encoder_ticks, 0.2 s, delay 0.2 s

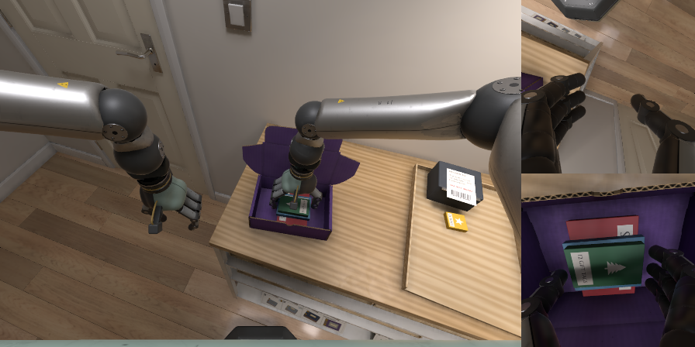R joints 87 22 -112 91 -66 -3 79, 518 -99 854, 0 2 -100, 18 98 2, 98, tips 0 -61 145, 23 56 147, 0 55 147, -23 55 147. L joints 110 42 -123 127 -65 1 80, 415 201 955, 0 -1 -100, 0 100 -1, 56, tips 0 38 145, 23 -36 147, 0 -36 147, -23 -36 147. Torso joints 789. Base. Head 0 53. Camera 130 1 1507, 60 0 -80, 0 -100 0
3040,2299,779,3086,1292,2016,2952,98,0,-61,145,23,56,147,0,55,147,-23,55,147,3299,2529,648,3487,1303,2057,2962,56,0,38,145,23,-36,147,0,-36,147,-23,-36,147,789,0,0,2048,2048,2648

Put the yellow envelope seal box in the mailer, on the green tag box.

3045,2301,783,3091,1286,2019,2956,103,0,-62,144,23,59,147,0,60,147,-23,59,147,3299,2529,648,3488,1303,2057,2962,56,0,37,145,23,-36,147,0,-35,147,-23,-35,147,789,0,0,2048,2050,2648
